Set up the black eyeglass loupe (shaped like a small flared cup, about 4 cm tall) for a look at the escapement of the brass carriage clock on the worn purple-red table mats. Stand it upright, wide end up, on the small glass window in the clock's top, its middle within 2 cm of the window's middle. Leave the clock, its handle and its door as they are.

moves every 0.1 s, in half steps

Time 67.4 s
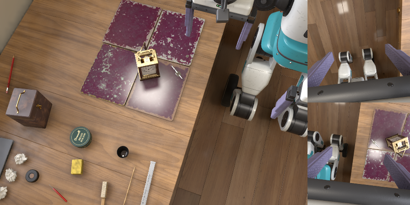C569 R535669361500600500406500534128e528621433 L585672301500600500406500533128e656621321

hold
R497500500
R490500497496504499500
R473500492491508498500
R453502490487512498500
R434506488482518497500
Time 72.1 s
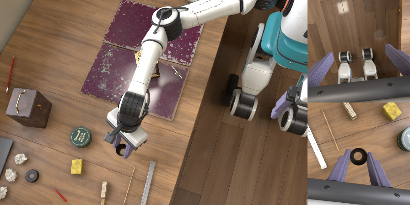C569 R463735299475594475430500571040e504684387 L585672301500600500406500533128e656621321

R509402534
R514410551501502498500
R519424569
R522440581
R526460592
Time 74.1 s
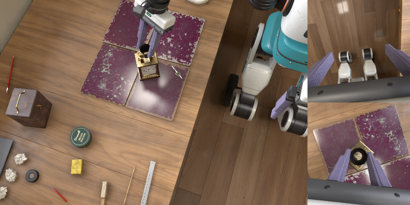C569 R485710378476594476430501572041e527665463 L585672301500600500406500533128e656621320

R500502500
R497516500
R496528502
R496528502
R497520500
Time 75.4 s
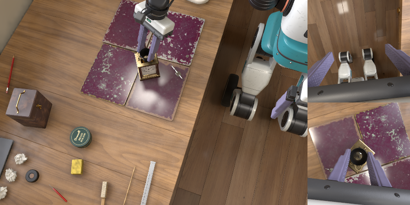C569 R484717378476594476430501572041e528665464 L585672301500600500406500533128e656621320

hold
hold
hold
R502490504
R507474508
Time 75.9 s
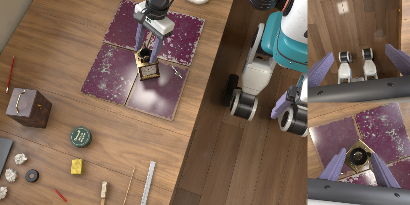C569 R484716379476594476430501572062e528665464 L585672301500600500406500533128e656621320

R513452512
R518434516e502504501
R520424520
R519422522
R517432518
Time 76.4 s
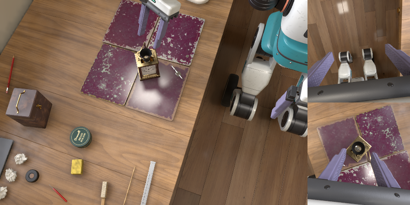C569 R489698383475594475430501572062e529665465 L585672301500600500406500533128e656621320

R513450512
R508472506
R503490502
hold
hold
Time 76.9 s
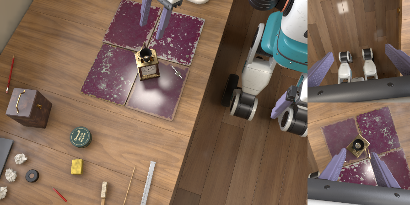C569 R491691385476594476430501572062e529664464 L585672301500600500406500533128e656621320

R500500500
hold
hold
hold
hold
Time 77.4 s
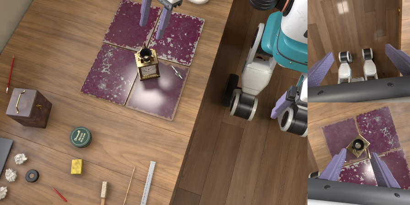C569 R491691385476594476430501572062e529664464 L585672301500600500406500533128e656621320

hold
hold
hold
hold
hold
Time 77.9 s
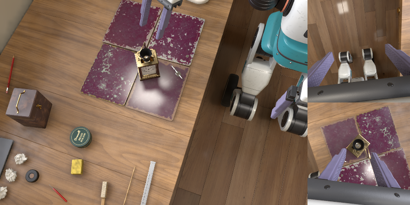C569 R491691385476594476430501572062e529664464 L585672301500600500406500533128e656621320

done
